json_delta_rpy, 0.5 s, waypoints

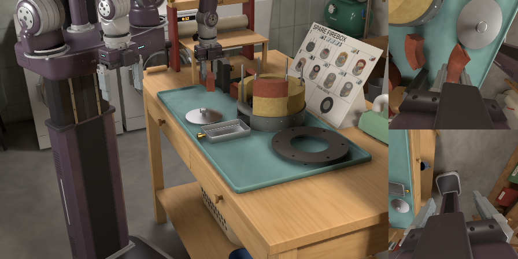R 326 -125 304, 0 0 -100, 0 -100 0, 94. L 98 425 130, 0 0 -100, -44 -90 0, 31. Base. Camera 1361 -828 792, -66 61 -45, 69 72 -4

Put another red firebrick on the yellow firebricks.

{"right": {"position": {"x": 0.0, "y": -0.2, "z": 0.0}}, "left": {"position": {"x": 39.4, "y": 10.1, "z": 115.0}, "rotation": {"roll": 0.2, "pitch": -0.2, "yaw": -13.8}, "grip": 0.00}, "base": {"forward": -0.1, "left": 0.2, "turn_left": 0.0}}
